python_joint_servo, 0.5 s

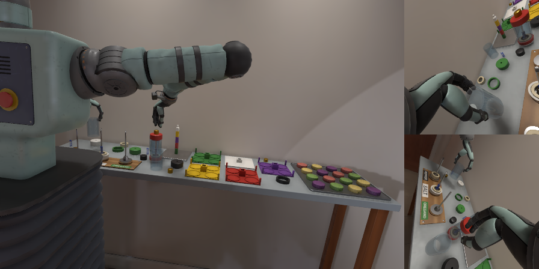R joints 52 99 -57 136 91 -46 31, 369 -255 1046, 0 0 -100, 77 64 0, 16, tips 12 25 104, 20 54 105, 5 54 105. L joints 88 58 -90 118 69 -59 81, 462 86 1016, 0 0 -100, -87 50 0, 47, tips 13 -6 105, 20 -66 105, 5 -66 105. Torso joints 317. Base. Camera -522 -515 1244, 97 9 -24, 11 -99 8
right.servo_j([0.909, 1.725, -0.995, 2.376, 1.592, -0.794, 0.543])
right.gripper.move(0.016)
right.move_thumb(0.012, 0.025, 0.104)
right.move_index(0.020, 0.054, 0.105)
right.move_middle(0.005, 0.054, 0.105)
left.servo_j([1.538, 1.014, -1.576, 2.063, 1.208, -1.035, 1.420])
left.gripper.move(0.047)
left.move_thumb(0.013, -0.006, 0.105)
left.move_index(0.020, -0.066, 0.105)
left.move_middle(0.005, -0.066, 0.105)
torso.move(0.317)
base.move(0.000, 0.000, 0.000)

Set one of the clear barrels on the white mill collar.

right.servo_j([0.909, 1.724, -0.995, 2.375, 1.592, -0.795, 0.543])
right.move_thumb(0.013, 0.026, 0.104)
right.move_index(0.020, 0.053, 0.105)
right.move_middle(0.005, 0.055, 0.105)
left.servo_j([1.785, 0.922, -1.519, 2.223, 1.449, -1.274, 1.706])
left.gripper.move(0.033)
left.move_thumb(0.013, -0.015, 0.105)
left.move_index(0.020, -0.062, 0.105)
left.move_middle(0.005, -0.062, 0.104)
